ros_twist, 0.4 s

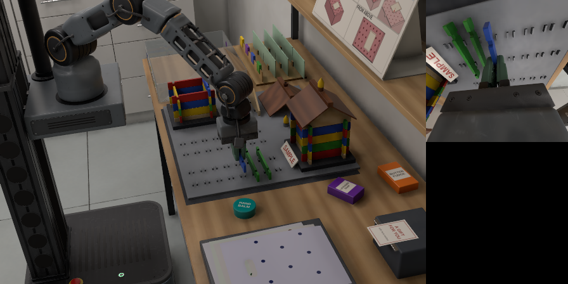R 462 -390 62, 1 0 -100, -100 -2 -1, 5. Base. Camera 224 -1614 890, 12 84 -53, 98 -18 -7

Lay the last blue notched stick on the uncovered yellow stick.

twist: {linear: {x: -0.072, y: 0.190, z: 0.175}, angular: {x: 0.00, y: 0.00, z: 0.00}}
gripper: {position: 0.000}
cmd_vel: {linear: {x: 0.000, y: 0.000}, angular: {z: 0.000}}
